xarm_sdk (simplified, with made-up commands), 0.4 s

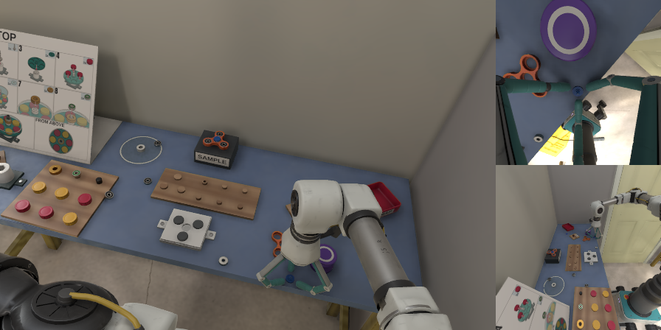R 412 -433 780, 0 0 -100, -99 -17 0, 31, tips 0 -22 168, 19 11 168, -18 11 167. Base. Camera -39 -403 1573, 70 15 -70, 28 -96 8
arm.set_servo_cartesian([412.3, -433.1, 780.0, 179.9, 0.0, -80.2])
arm.set_gripper_position(149)
arm.move_thumb(0.0, -21.8, 167.7)
arm.move_index(18.8, 10.9, 167.6)
arm.move_middle(-18.4, 11.0, 167.2)
base.move(0.0, 0.0, 0.0)

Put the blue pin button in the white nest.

arm.set_servo_cartesian([411.7, -433.6, 779.0, 179.9, -0.1, -80.2])
arm.set_gripper_position(98)
arm.move_thumb(0.0, -16.9, 167.6)
arm.move_index(14.8, 7.9, 167.6)
arm.move_middle(-14.4, 8.0, 167.2)
base.move(0.0, 0.1, 0.0)
